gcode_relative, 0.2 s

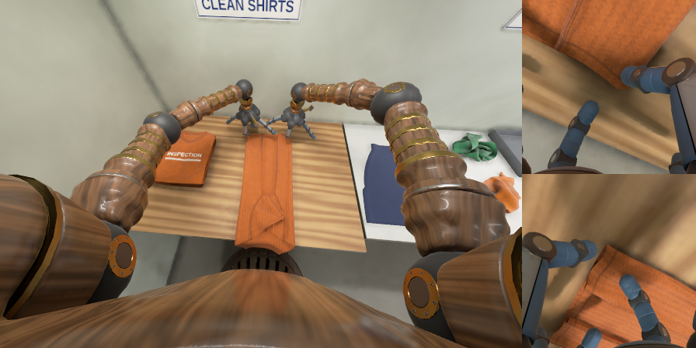R 855 -100 842, 8 3 -100, -97 23 -7, 45, tips 0 -32 179, 144 0 159, 0 32 179, -146 0 157. L 856 135 844, 9 -4 -100, -97 23 -9, 45, tips 0 33 179, 146 0 157, 0 -32 179, -146 0 157. Base. Head 5 60. Camera 106 6 1629, 49 4 -87, 9 -100 0

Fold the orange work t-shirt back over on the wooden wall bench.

T1 G91 G1 X1.2 Y0.1 Z-1.9 A-0.1 B1.6 C0.0 S37.1
T1 M100 (thumb) 0.0 4.1 -2.0
T1 M100 (middle) -0.1 -5.1 -2.0
T1 M100 (ring) 1.1 0.0 1.1
T2 G91 G1 X-1.9 Y-1.8 Z-2.8 A0.4 B1.6 C0.0 S38.8
T2 M100 (thumb) 0.0 -3.1 -1.0
T2 M100 (index) -1.1 0.0 1.1
T2 M100 (middle) 0.0 4.1 -2.0
